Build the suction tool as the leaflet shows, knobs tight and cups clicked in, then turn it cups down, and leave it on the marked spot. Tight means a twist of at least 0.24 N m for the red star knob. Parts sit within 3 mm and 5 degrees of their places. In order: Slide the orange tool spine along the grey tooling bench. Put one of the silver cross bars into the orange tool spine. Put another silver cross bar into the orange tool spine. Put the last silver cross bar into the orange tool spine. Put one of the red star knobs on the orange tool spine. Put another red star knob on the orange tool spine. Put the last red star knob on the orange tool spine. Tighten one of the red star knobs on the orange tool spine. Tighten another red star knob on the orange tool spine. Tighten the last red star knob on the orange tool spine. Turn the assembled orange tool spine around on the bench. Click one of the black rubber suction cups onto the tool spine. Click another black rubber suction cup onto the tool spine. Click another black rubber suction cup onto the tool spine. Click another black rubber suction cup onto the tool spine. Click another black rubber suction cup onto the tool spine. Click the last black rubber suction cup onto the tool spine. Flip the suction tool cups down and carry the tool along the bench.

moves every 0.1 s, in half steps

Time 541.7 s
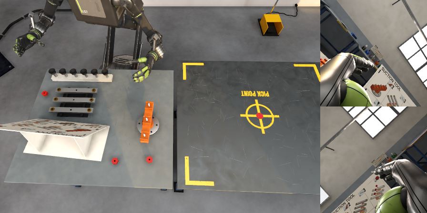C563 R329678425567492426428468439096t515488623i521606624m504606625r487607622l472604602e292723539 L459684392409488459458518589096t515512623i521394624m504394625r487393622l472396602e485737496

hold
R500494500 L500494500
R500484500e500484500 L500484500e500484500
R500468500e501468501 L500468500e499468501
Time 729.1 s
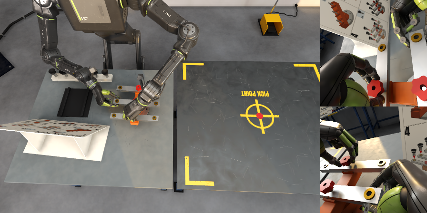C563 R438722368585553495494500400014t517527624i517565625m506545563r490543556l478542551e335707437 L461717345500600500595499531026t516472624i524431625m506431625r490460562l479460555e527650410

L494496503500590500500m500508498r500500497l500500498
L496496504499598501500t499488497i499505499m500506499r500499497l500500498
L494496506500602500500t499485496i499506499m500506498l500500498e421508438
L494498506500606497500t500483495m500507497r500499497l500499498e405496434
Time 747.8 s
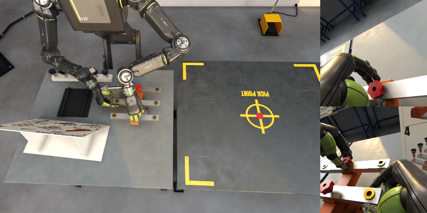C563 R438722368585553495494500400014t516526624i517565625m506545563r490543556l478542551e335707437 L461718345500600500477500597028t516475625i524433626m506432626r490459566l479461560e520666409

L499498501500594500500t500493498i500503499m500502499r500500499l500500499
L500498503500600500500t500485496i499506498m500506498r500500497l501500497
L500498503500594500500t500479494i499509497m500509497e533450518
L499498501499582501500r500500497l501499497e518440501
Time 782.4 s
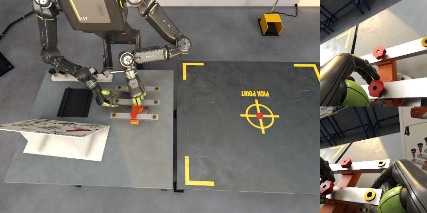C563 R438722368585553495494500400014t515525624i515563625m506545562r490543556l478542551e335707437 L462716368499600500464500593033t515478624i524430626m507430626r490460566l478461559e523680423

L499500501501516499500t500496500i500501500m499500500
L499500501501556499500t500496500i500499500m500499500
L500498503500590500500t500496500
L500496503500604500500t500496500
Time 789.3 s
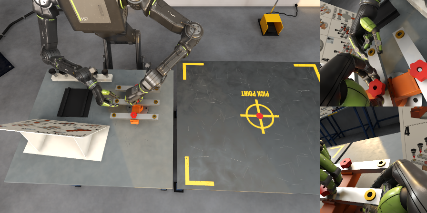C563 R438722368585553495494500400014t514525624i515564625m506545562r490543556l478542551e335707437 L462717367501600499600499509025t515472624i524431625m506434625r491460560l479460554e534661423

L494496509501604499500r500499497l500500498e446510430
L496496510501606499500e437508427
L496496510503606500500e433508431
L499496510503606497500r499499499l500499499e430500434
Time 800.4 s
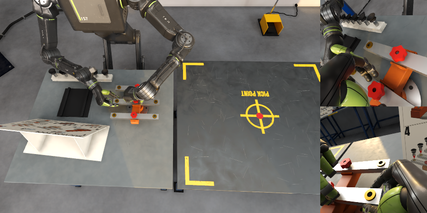C563 R438722368585553495495500400014t515526624i515564625m506545562r490543556l478542551e335707437 L462717368501600500583499445050t515487624i524422625m506421625r490460561l478461555e523663410

L500498500499396501500r500500502
L500498500499398501500r500500502l500500502
L500496500499402501500
L499496501499408501500r500500502
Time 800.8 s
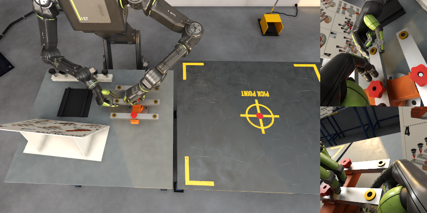C563 R438722368585553495495500400014t515526624i515564625m506545562r490543556l478542551e335707437 L462717367501600501597499526050t515486624i524421625m506421625r490461565l479462558e534660424

L499498501499416501500r500499501l500499501
L497498503499422501500r500499501
L497498503500422500500e503528525
L499500504500418500500e489562526
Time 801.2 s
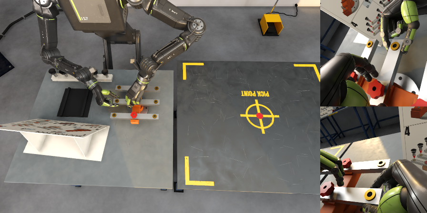C563 R438722368585553495495500400014t515525624i515564625m506545562r490543556l478542551e335707437 L462717368500600501565499576050t515486624i524421625m506421625r490460566l479461559e538661431

L500500503500410500500t501498500i500501500m500501500
L499498501500402500500t501491500i499504500m500504500r500500499l500500499
L497496500499398499500t500495500i500505500m500505500r500500501l501500500
L499498501499398499500t500496500i500505500m500504500r500500501l500500501
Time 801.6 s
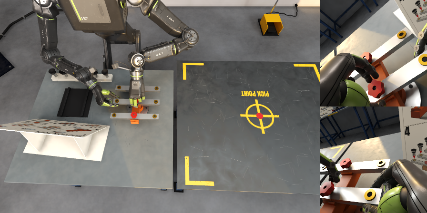C563 R438722368585553495495500400014t515526624i515564625m506545562r490543556l478542551e335707437 L462717368499600501497499600040t515480624i524425625m506425625r490460566l479461559e531675430

L497498503500414500500t500497500i500505500m500504500r500500501
L497498503501446499500i500505500m500504500
L499500504501476496500t500497500i500505500m500504500
L500500503500496497500t500497500i500504500m500504500
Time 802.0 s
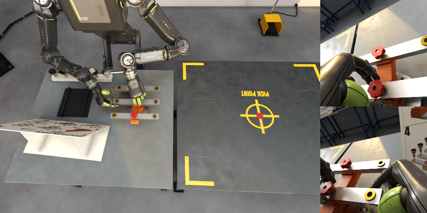C563 R438722368585553495495500400014t515525624i515564625m506545562r490543556l478542551e335707437 L462717368499600500464500593032t515477624i524431625m506430625r490460566l478461560e521684425

L499498501501524499500t500497500i500499500m500504500
L499498501501566499500t500497500i500499500m500504500
L500498503500594500500t500496500m501500500
L500498503500604500500t500495499i500504499m500502499r500500499l501500499
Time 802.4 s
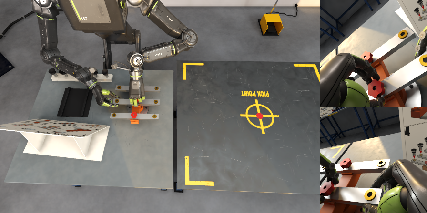C563 R438722368585553495495500400014t515526624i515564625m506545562r490543556l478542551e335707437 L462718368501600501515499599028t516474624i524430625m506432625r490460566l478461560e530676430

L499498501500602500500t500489497i499508498m500505498r500500497l501500497
L496496501500594503500t501483495i499512498m500510497e535428504
L496496501500588503500r500500497l501500497e524428487
L499496501499582501500t502483495i499510498m500510497r500500497l501500497e508448480
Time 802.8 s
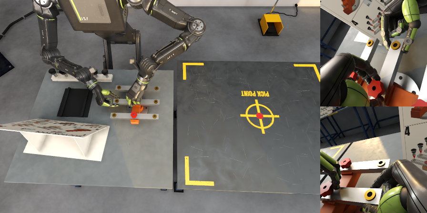C563 R438722368585553495495500400014t515525624i515564625m506545562r490543556l478542551e335707437 L462718368501600501569498572025t515473624i524433625m506433625r490460563l479461557e538661431

L499494501499578501500t502482495r500500497
L497496503500580500500r500500497l500500498
L497496503500588500500r500500497l500500498
L497496503500594500500t501484496i498509498m500508497l500500498
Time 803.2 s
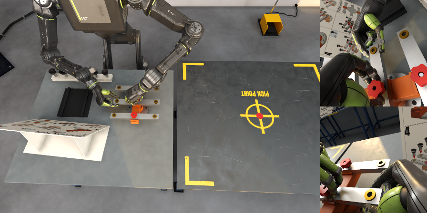C563 R438722368585553495495500400014t515525624i515564625m506545562r490543556l478542551e335707437 L462718367501600500600499510025t516473624i524433626m506434625r490460559l479461554e535660425

L496496504500600500500t501486496i499508498m500507497r500499497l500499498
L496496504500604500500t501488497i499507498m500506498
L497496506500604500500i499506498l500499499e439502428
L497496506499604499500t501485496i499507498m500507498r499499499l500499499
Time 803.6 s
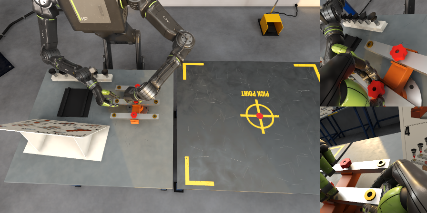C563 R438722368585553495495500400014t515525624i515564625m506545562r490543556l478542551e335707437 L462718367500600500578500438026t515474624i524433625m506434625r490459557l479459552e523663411

L497496506500606497500t502483495i499507498m500507497
L497496506500596497500t502480494i499508498m500508497r499498499l500499499
L497496506500556497500
hold
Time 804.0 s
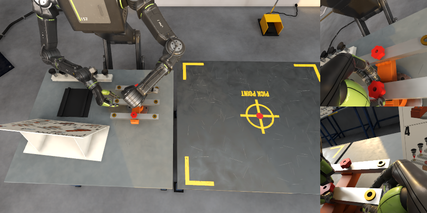C563 R438722368585553495495500400014t515525624i515564625m506545562r490543556l478542551e335707437 L462718367500600500534500406025t516474624i524434625m506435625r490458556l478458551e512663401

hold
L500498503500500500500
hold
Rt504536485
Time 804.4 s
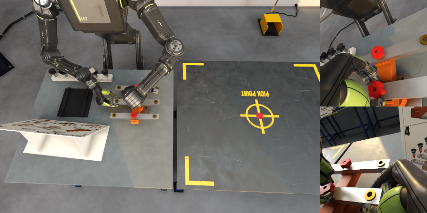C563 R438722368585553495495500400014t515526624i515564625m506545562r490543556l478542551e335707437 L462718367500600500534500406025t516474624i524434625m506435625r490457556l478458551e511663401

hold
hold
L499498501500500500500
hold
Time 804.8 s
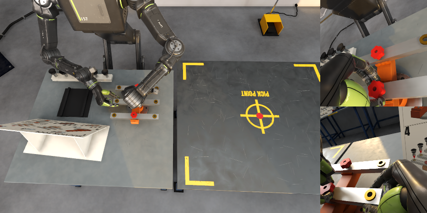C563 R438722368585553495494500400014t515526624i515564625m506545562r490543556l478542551e335707437 L462718367499600501534501406025t516474624i524434625m506435625r490457556l478458551e511663400

hold
hold
L499496504499504499500t500487497i499505499m500505498
L497496506499506499500t500497500i500501500m500501500
L497496506499500499500t500501500i500498500m500499500
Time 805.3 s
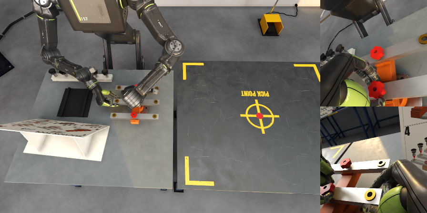C563 R438722368585553495494500400014t515526624i515564625m506545562r490543556l478542551e335707437 L462718367500600500532500405027t516476625i524433625m506435625r490457556l478458551e511663400

L499496504499488499500t500503500i500496500m500496500
L500498503500452500500t500505500i500493500m500492500r500500501l500500501
L500498503500416500500t500510499i500490500m500488500r500500503l500502504
L501498501500400500500i500492500r500501503l500501503
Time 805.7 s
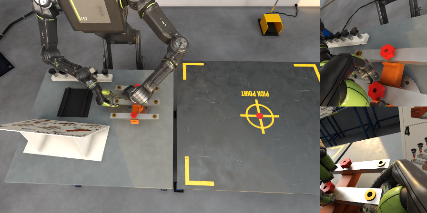C563 R438722368585553495494500400014t515526624i515564625m506545562r490543556l478542551e335707437 L462718368501600500569499427044t516483624i524424625m506425625r490458558l478459553e517664405

L500498500500396500500t499505500r500502507l501502505e565496562
L500498500500396500500t499500500l500500503
L500496500499398501500r500500504l500500503
L500496500499400501500t500499500r500500502l500500502
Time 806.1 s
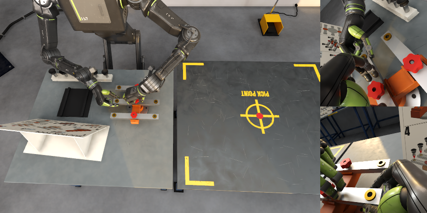C563 R438722368585553495494500400014t514526624i515564625m506545562r490543556l478542551e335707437 L462718368502600501600498496049t515485624i524422625m506421625r490459564l478460557e530663419

L501498501499404501500r500500502
L500498500499410501500l501500501
L499498501499416501500l501500501
L497498503499420501500e511510531
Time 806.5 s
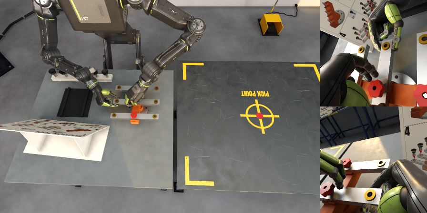C563 R438722368585553495494500400014t514526624i515564625m506545562r490543556l478542551e335707437 L462718368501600501581498558049t515485624i524422625m506421625r490460566l479460559e537659429

L496498504499418501500e497544528
L497498503499414501500t500497500i500503500m501503500l500501501e483568523
L499498501500408500500t500495500i500502500m500502500l500501500
L500498500500400500500t500498500i500502500m500502500l500500501
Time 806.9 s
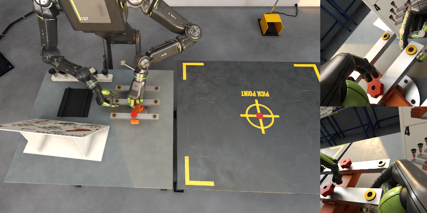C563 R438722368585553495494500400014t514526624i515564625m506545562r490543556l478542551e335707437 L462717368499600501528499596044t515482624i524423625m506423625r490460566l478461559e535671433

L500498500499396499500t500496500i500505500m500504500
L497500503501398499500t500496500
L497498503501426499500i500505500m500504500
L497498503500460497500t500496500i500505500m500504500
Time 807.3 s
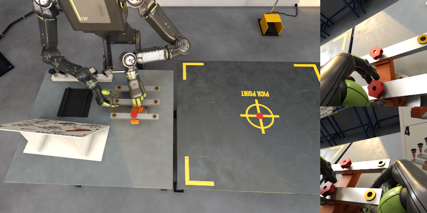C563 R438722368585553495494500400014t515526624i515564625m506545562r490543556l478542551e335707437 L462717367499600500467500594035t515479624i524429625m506428625r490460566l478461560e522684427

Lt500497500i500505500m500504500
L500500503501504499500t500496500i500505500m500504500
L499498501501542499500t500496500i500501500m500504500
L499498501501580499500t500496500m500504500
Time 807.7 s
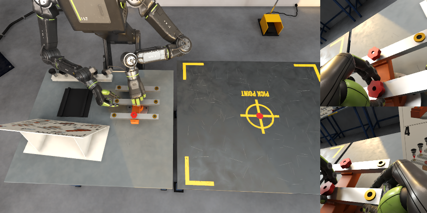C563 R438722368585553495494500400014t514526624i515564625m506545562r490543556l478542551e335707437 L462718367500600501484499599029t516475624i524432626m506432625r490460566l478461560e523684427

L500498503500600500500t500499500i499503500m500501500
L500498503500604500500t500491498i499507499m500503499r500500499l501500498
L499498501500598500500t500484495i499511497m500507497r500500497
L497496503499590501500t501482495i499513496m500509497l501500497e527446504
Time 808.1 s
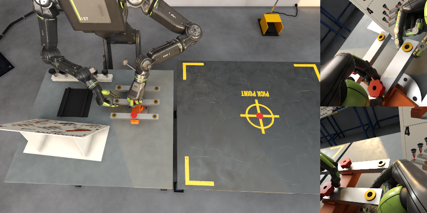C563 R438722368585553495494500400014t514526624i515564625m506545562r490543556l478542551e335707437 L462718367501600501548498588026t515473624i524432626m506433625r490460565l479461559e535670433

L497496503500586503500t501481495i498514496m500510497r500500497
L497496503500584503500t502482495r500500497l501500497
L497496503499584501500
L496496504500590500500r500500497l500500498
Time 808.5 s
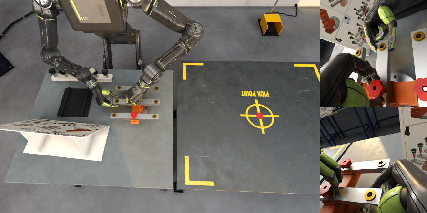C563 R438722368585553495494500400014t514526624i515564625m506545562r490543556l478542551e335707437 L462718367501600500594499535025t515473624i524432626m506434625r490460561l479460555e536665430

L497496506501596499500l500500498
L497496506501600501500r500499497l500500498
L497496506501604501500
L496496507501606499500t504481494r500499498l500499498e439502425
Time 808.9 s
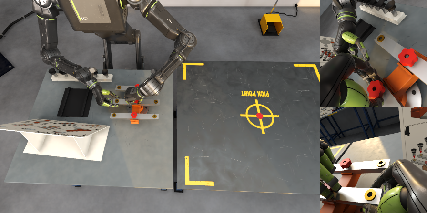C563 R438722368585553495494500400014t514526624i515564625m506545562r490543556l478542551e335707437 L462718367500600500592500461025t513474624i523433626m506434625r490459558l479460553e526669418

L497496506500604497500e437490427
L497496506500604497500
L497496506500604497500t504482495i499510497m500506497r500499499l500499499e437478438
L499496504501576499500t501491498i500504499m500503499e457468452
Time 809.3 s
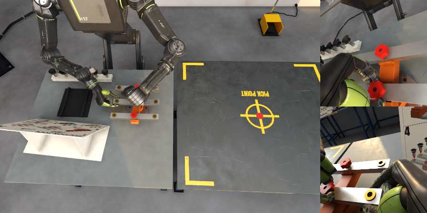C563 R438722368585553495494500400014t514526624i515564625m506545562r490543556l478542551e335707437 L462718367500600499547499412025t515475624i523434625m506436625r490459557l478459552e513666403

L500496503501538499500t499500500i500499500m500499500r500500501l500500501
L501496504499510499500t498502500i500497500m500496500r500501501l500501501e497486492
L500496503499496499500t499504500i500495500m500495500
L499498501500464500500t500510500i500488500m500487501r500500502l500500502e521494513
